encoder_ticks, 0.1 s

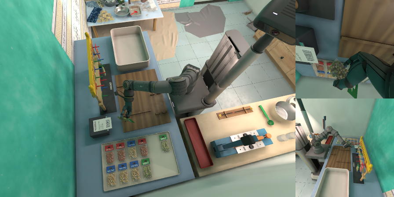R joints -48 55 -63 103 -74 -88 -99, 542 172 108, 52 85 -5, -33 15 -93, 32, tips 13 7 104, 13 66 106, 5 36 58. Torso joints 463. Base. Camera 489 485 1001, -13 -42 -90, -97 23 3
1497,2677,1336,3222,1201,1052,919,32,13,7,104,13,66,106,5,36,58,463,0,0,2048

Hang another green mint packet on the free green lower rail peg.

1598,2678,1409,3249,1281,1003,995,17,13,11,104,13,63,105,5,36,58,463,0,0,2048
